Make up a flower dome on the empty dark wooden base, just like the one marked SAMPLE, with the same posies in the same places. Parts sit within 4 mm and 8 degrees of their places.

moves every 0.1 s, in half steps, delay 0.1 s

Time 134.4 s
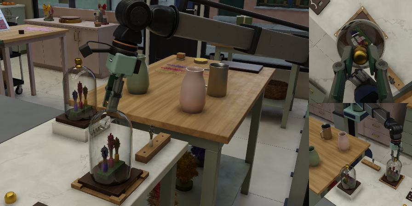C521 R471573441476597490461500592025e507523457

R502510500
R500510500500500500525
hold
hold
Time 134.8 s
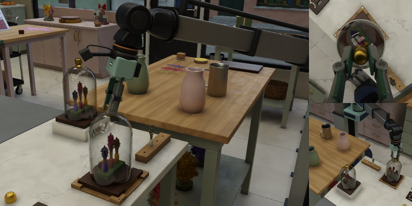C521 R471575441476597490461500592025e507524457

hold
hold
hold
hold
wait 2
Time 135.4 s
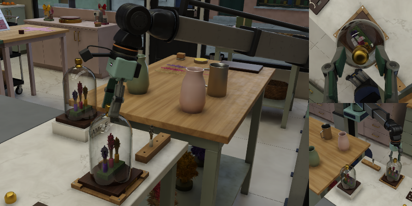C521 R471575441476597490461500592050e507525457

R500484500
R504464501
R518436500
R538418499
R567412498
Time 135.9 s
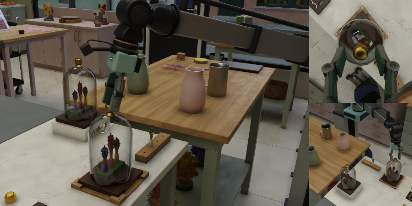C521 R472570441476597490461500592050e508520457

R589420497
R593432498
R583446499
R561462500
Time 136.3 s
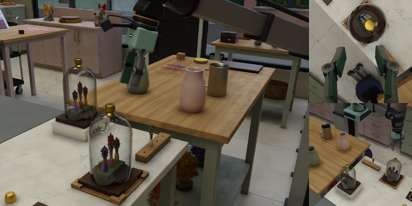C521 R485556440476596490461500592050e520508457

R538474499
R520486499
hold
hold
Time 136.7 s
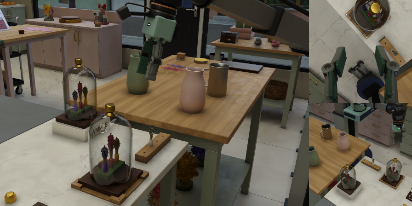C521 R494550440476597490461500592050e528503457

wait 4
R498502500
hold
hold
hold
